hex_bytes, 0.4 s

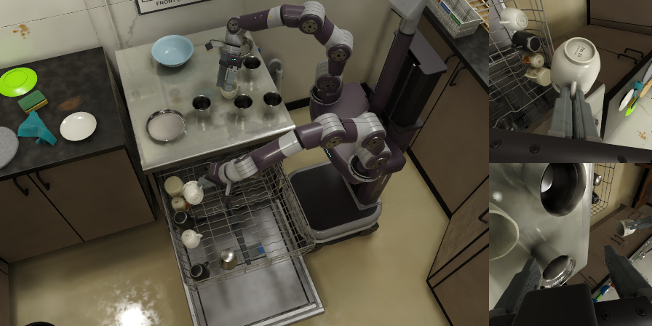R -81 1261 1125, -23 72 -65, 34 -57 -75, 90. L -147 1319 736, -68 72 15, -72 -69 8, 6. Base. Camera 2241, 0 85 53, 100 0 0

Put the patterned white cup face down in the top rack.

9E86156C3AEA80959E0AD9E25CEAB89CE978AFCFFF800800800
